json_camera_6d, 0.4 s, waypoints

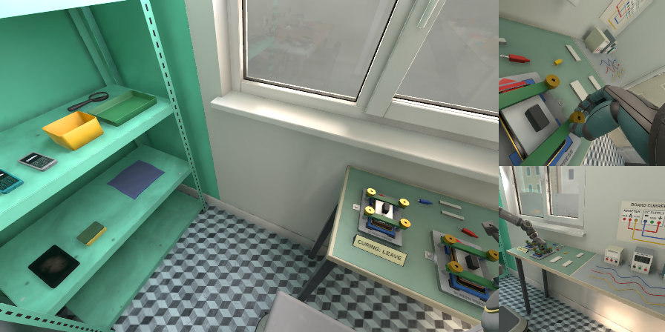R 603 280 473, -1 68 73, 98 16 -13, 18, tips 12 24 104, 18 55 106, 3 54 105. Base. Head 26 45. Camera 593, 0 -70 -71
{"arm": {"position": [0.603, 0.280, 0.473], "rotation": [0.205, -0.712, 0.671, 0.979, 0.157, -0.132], "gripper": 0.018, "thumb": [0.012, 0.024, 0.104], "index": [0.018, 0.055, 0.106], "middle": [0.003, 0.054, 0.105]}, "base": [0.000, 0.000, 0.000], "head": [0.459, 0.794]}

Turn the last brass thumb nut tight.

{"arm": {"position": [0.603, 0.281, 0.473], "rotation": [0.955, -0.215, 0.206, 0.298, 0.682, -0.668], "gripper": 0.003, "thumb": [0.016, 0.040, 0.099], "index": [0.017, 0.038, 0.100], "middle": [0.004, 0.048, 0.103]}, "base": [0.000, 0.000, 0.000], "head": [0.457, 0.794]}
